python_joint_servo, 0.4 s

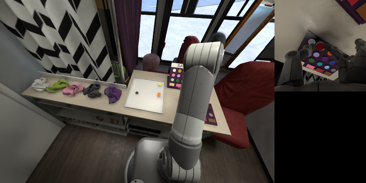R joints 0 38 -34 103 12 55 4, 554 -241 66, 1 -1 -100, 43 -90 1, 26, tips 0 -26 176, 30 112 166, 0 23 178, -30 118 163. Torso joints 758. Base. Camera 15 164 771, 62 6 -78, 10 -99 0
arm.servo_j([-0.005, 0.657, -0.590, 1.793, 0.217, 0.961, 0.062])
arm.gripper.move(0.026)
arm.move_thumb(0.000, -0.026, 0.176)
arm.move_index(0.030, 0.112, 0.166)
arm.move_middle(0.000, 0.023, 0.178)
arm.move_ring(-0.030, 0.118, 0.163)
torso.move(0.758)
base.move(0.000, 0.000, 0.000)

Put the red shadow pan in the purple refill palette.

arm.servo_j([0.191, 0.703, -0.564, 1.702, 0.196, 1.001, -0.130])
arm.gripper.move(0.012)
arm.move_thumb(0.000, -0.024, 0.175)
arm.move_middle(0.000, 0.021, 0.177)
